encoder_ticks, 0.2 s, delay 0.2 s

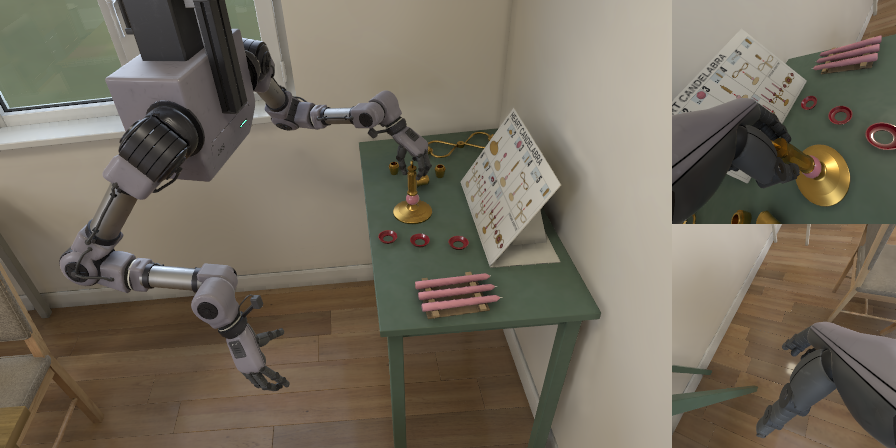R joints -46 12 132 0 -60 100, 241 -296 70, 36 55 -75, 26 -84 -49, 96, tips 15 -12 123, 26 105 124, 5 106 125, -16 106 122, -40 102 103. L joints -10 40 120 41 -67 1, 433 375 151, -2 0 -100, -95 31 1, 32, tips 15 -23 125, 23 -71 126, 5 -70 125, -11 -41 63, -27 -38 58. Torso joints 520. Base. Camera 661 -943 1033, -28 73 -62, 96 27 -10
1525,2183,3550,2048,1364,3186,96,15,-12,123,26,105,124,5,106,125,-16,106,122,-40,102,103,1938,2506,3411,2510,1287,2064,32,15,-23,125,23,-71,126,5,-70,125,-11,-41,63,-27,-38,58,520,0,0,2048

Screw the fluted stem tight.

1526,2180,3550,2047,1364,3184,96,15,-12,123,26,105,124,5,106,125,-16,106,122,-40,102,103,2003,2204,3397,1969,1092,2446,32,15,-24,125,23,-71,126,5,-70,125,-11,-40,66,-27,-38,59,520,0,0,2048
